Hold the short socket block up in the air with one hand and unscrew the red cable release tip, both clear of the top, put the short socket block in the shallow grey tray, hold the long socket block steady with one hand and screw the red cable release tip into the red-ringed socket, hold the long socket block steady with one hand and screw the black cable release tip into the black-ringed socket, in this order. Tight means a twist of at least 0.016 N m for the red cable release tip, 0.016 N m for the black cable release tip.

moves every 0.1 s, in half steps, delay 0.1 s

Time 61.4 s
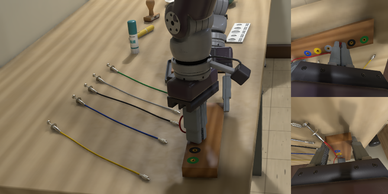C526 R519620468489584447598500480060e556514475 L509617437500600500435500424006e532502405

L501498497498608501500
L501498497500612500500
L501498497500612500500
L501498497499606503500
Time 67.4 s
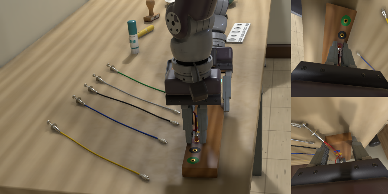C526 R519620468489584447598500480060e556514475 L509617436500600500400500507014e532501405

L503498498501388497500
L503500498501394497500
L503496498500418500500
L503494498500450500486
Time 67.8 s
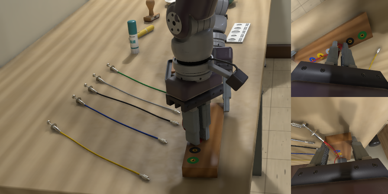C526 R519620468489584447598500480060e556514475 L509617436500600500427500432014e532501405

L502494499500492500500
L501496497500528500500
L500498496500562500500
L500498496500584500500
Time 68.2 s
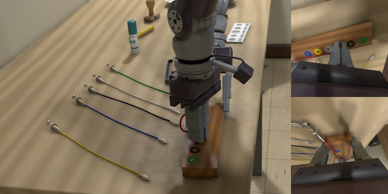C526 R519620468489584446598501480060e556514475 L510616436500600500435500424006e532500405

L497498495500594500500
L498498497501596502500
L498496497501596502500
L498496497499592503500
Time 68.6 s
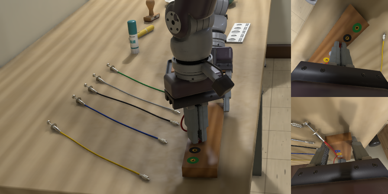C526 R519620468489584447598500480060e556514475 L509616436500600500402500480006e532500404

L497498499498570501500
L499498498500546500500
L501498497501534502500
L501498497501532502500
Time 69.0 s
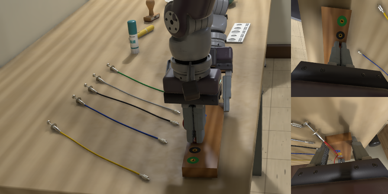C526 R519620468489584447598500480060e556514475 L508616436500600500405500532006e531501404

L501498497500532500500
L499498498500536500500
L500498500500558500500
L498498501500578500500
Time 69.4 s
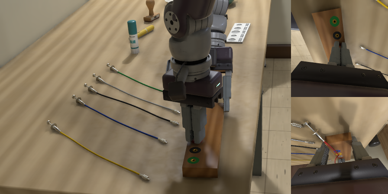C526 R519620468489584447598500480060e556514475 L508616436500600500416500555006e531501404

L500498500501570502500
L499498498501550502500
L501496497500526500500
L501498497500508500500
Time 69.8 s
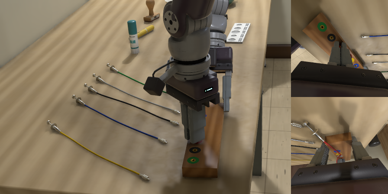C526 R519620468489584447598500480060e556514475 L508616437500600500452500588006e531501404

hold
hold
hold
hold
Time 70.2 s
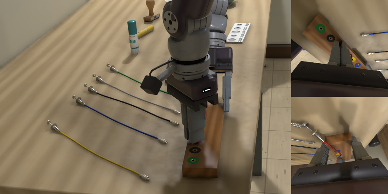C526 R519620468489584447598500480060e556514475 L508616437500600500455500589006e531501404

hold
hold
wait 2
L501498497500506500500
L501498497500512500500
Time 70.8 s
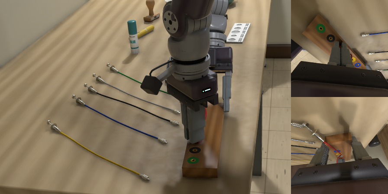C526 R519620468489584447598500480060e556514475 L508616437500600500455500589006e531501404

L501498497500514500500
L501498497500500500500
hold
hold
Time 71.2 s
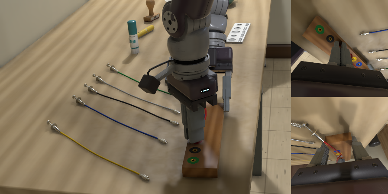C526 R519620468489584447598500480060e556514475 L508616437500600500459500591006e531501404

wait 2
L501498497500502500500
L502498499500516500500
L502498499500528500500
L501498497501520502500
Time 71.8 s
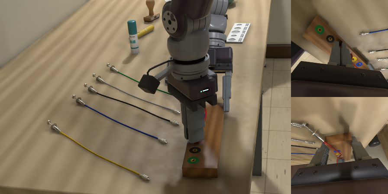C526 R519620468489584447598500480060e556514475 L508616437500600500463500593006e531501404

L501498497
L501498497500502500500
hold
hold
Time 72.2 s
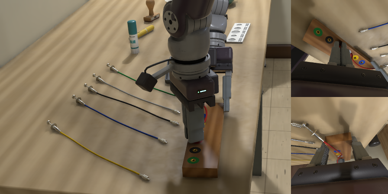C526 R519620468489584447598500480060e556514475 L508616437500600500472500596006e531501405

R501498497500500500520 L501498497500500500510
hold
hold
hold
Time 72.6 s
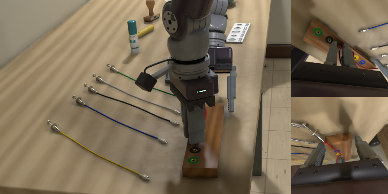C526 R519620468489584447598500480080e556514475 L508616437500600500472500596016e531501404

R502494499 L502494499
R502476499 L502478499
R502458496501504502500 L501458497500500500511
R500452496499516506500 L502436496
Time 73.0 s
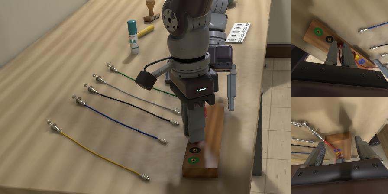C526 R519618468489584447598500480080e556512475 L508615437500600500472500596016e531500404

R498458494497532509500 L501424494502496499511
R496470493494548513500 L495428496502480499500
R494482494494558516500 L490440495502464496500
R492488495492564517500 L484458494502448492500
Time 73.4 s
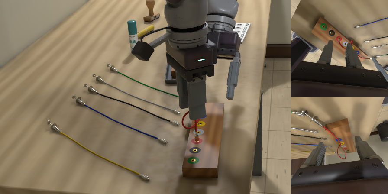C526 R518610467472582450591506459080e560501476 L507601436500600501466499594035e532487402

R494488494492566517500 L481476493503436491500
R494488494492566517500 L485486491503434491500
R495490496491566515500 L487486491503434491515
R495490496487566513500 L488486493502434489500
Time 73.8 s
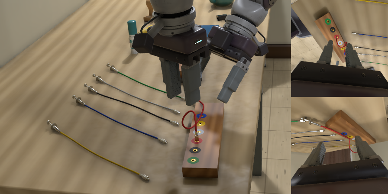C526 R517608467442574466560511421080e566499473 L504594436505600505429500571035e529483399

R494488494484568512500 L487488494502434489500
R494488494482566509500 L487488494503434486500
R494490494478564507482 L487488494503434486500
R493490493474564505500 L488488493503434486500
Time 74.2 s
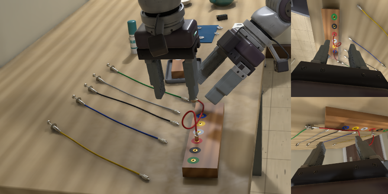C526 R516606466426567492514504401080e567499465 L501592435510599510404507528050e526482396

R493490493471562502467 L488488493503434486500
R491490494468560499500 L490488495502434484500
R491490494466560498500e486482452 L490488495502436484500
R494492494465558497500e487478458 L488488493501436483500e494498490
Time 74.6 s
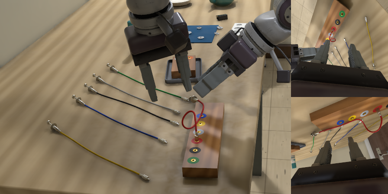C526 R514605465427567513469484407045e563497455 L498590434513598518404517479050e523480393

R493492493463552490500e493488478 L487488494503436482500e485496484
R484492489469534470500 L487486494503436482500
R477490486475514450500 L485486495503438482500
R475496483476500437500e457460499 L486488493503446482500e494500490
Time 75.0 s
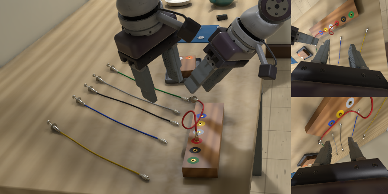C526 R512603464441578520435468431045e560490448 L495587433515595526427529438050e521479389

R472502482478492436500 L487486494502456484500e490496485
R474510486482492443500 L488488496501468490500
R480512487485494450500 L493492497501480494500
R486512490491494463500 L499496498501490497500
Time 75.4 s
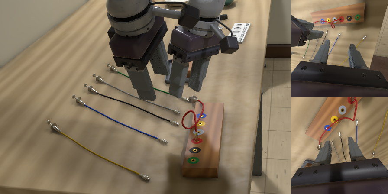C526 R506604460481598505426489433045e551487448 L492585432516593532456536418050e519478386

R490508492495496477500
R497504495498498489500
L503498498
hold
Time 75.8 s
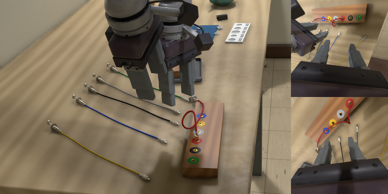C526 R503607459500600500427500432045e546495447 L492585432516593533460537416050e519477386

hold
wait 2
R501500502
L503498501
hold
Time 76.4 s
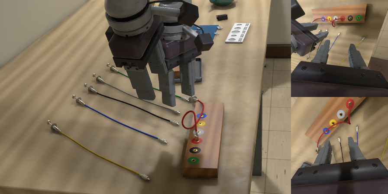C526 R503607459500600500427500431045e546495447 L492585432516593533460536416050e519477386

hold
hold
R501510502
R499526503
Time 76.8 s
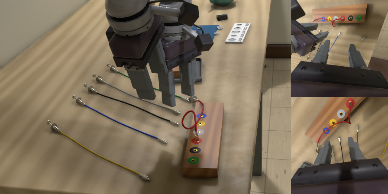C526 R503607459500600500427500431045e546495447 L492585432516593533460536416050e519477386

R499538503
R499544503498500501482
R501542502
R501534502501502502473
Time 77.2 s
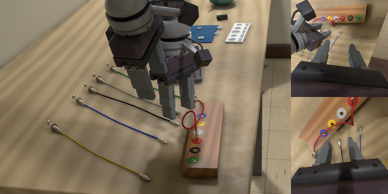C526 R503616460500600499427500431029e545502448 L492585432516593533460536416050e519477386

R503528501
R502522499
hold
R502502499
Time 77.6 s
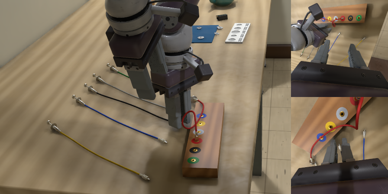C526 R503622460500600500427500432016e545509449 L492585432516593533460536416050e519477386

hold
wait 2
R502502499
R500506500
R500508500
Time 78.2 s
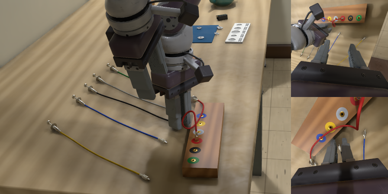C526 R503622460500600500427500432016e545510448 L492585432516593533460536416050e519477386

R502508499
R502498499
hold
R502498499
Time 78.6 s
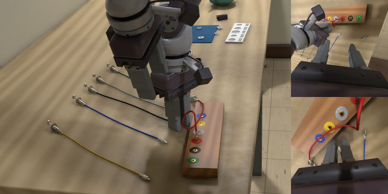C526 R503623460500600500427500432016e545511449 L492585432516593533460536416050e519478386

hold
hold
hold
R506498498
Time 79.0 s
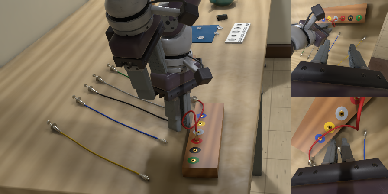C526 R503623460500600500427500432016e545511448 L492585432516593533460536416050e519477386

R508498497499498498484
R506498498
hold
hold
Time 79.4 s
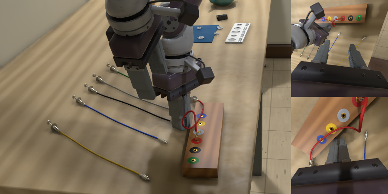C526 R503623460501600500427500431005e545510449 L492585432516593533460536416050e519477386

hold
hold
hold
hold
R502482499500500504500
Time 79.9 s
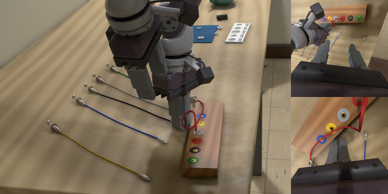C526 R503623460501600500427500431005e545510449 L492585432516593533460536416050e519477386

R502466499501500509500
R502464499507500522500
R502474496511500536500
R502478496514500548500e539468487
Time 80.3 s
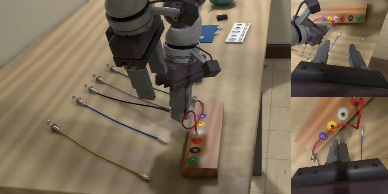C526 R503618460488599503428493431005e546503448 L492585432516593533460536416050e519477386

R503478498516500554500e550484485 Le500502500
R502478496517498560500
R501480494519498564500
R501480497522490560500
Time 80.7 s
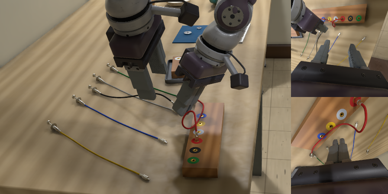C526 R504613459450585513435473429005e555498446 L492585432516593533460536416050e519478386

R501482497527480554500
R501486497531466542500
R501488497537456531500
R502490496537448524500
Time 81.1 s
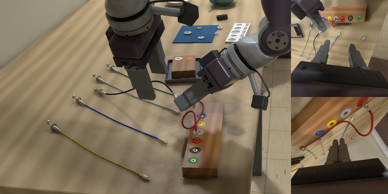C526 R503610459421560515461470413006e561506446 L492585432516593533460537416050e519478386

R502490496535446521500
R502490496532442517500
R501488497530440517500
R499488498525436513500
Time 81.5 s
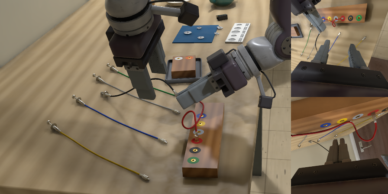C526 R503608458411546493503491400006e565513455 L492585432516593533460536416050e519478386

R501488497519434507500
R502490496516432502500
R502490496511432498500 L502498499
R501492494508432495500 L506498510503500498500
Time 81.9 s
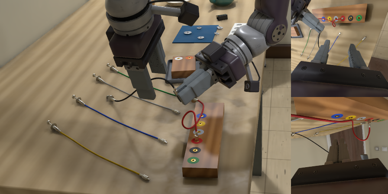C526 R503605457420543458548504413006e568515467 L492585432516593533460536416050e519478386

R501494494506432491500 L515498526508500497500
R501498494503440491500 L524500541513500494500
R501500494502450492500 L529498553516500492500
R501500494503464493500 L526498548515500493500
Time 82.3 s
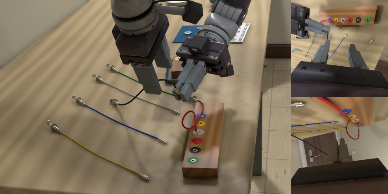C526 R503604456450548428582502443006e563518473 L495585439518590539461543418050e520479388

R500498496502476496500 L521498532511500495500
R500498496501488497500 L512498516508500497500
hold
hold
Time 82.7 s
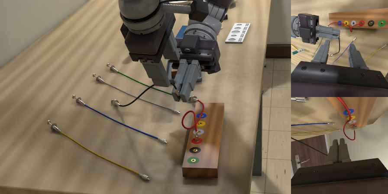C526 R503604455463549421590500457006e560523473 L498585446521587545463549421050e521482390

hold
hold
hold
hold
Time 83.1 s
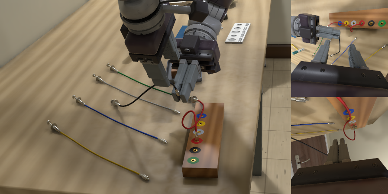C526 R503604455463550422590500457006e560523473 L498585446521587545463550422050e521482390

R501496497
hold
hold
hold
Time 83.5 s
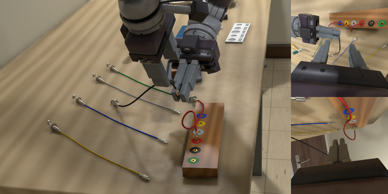C526 R503604455463550422590500457006e560522473 L498585446521587545463550422050e521482390

L505514508
L510532520500500500490
L513544525
L513548527500500500482
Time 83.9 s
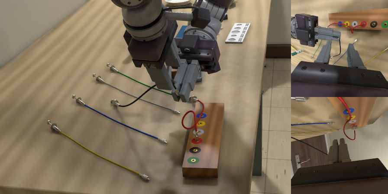C526 R503604455463550422590500457006e560522473 L500589449521587545463550422040e521485392

L511542521
R502498496 L510532515
L507516507
hold
